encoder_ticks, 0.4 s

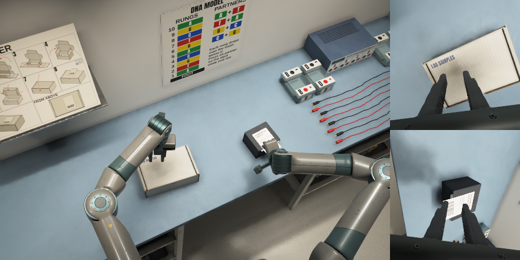R joints 120 59 -122 127 59 -73 -19, 627 -368 141, 59 -19 -79, 81 10 58, 30. L joints 99 15 -93 70 94 -93 40, 728 76 144, 7 5 -100, -25 -97 -7, 36. Torso joints 620. Base. Camera -66 262 1685, 48 -21 -85, -32 -94 5
3409,2722,660,3489,2718,1213,1827,30,3179,2222,994,2848,3112,990,2504,36,620,0,0,2048

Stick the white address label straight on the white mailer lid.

3376,2828,656,3558,2537,1165,1814,30,3167,2213,1011,2734,3146,971,2584,36,621,0,0,2048
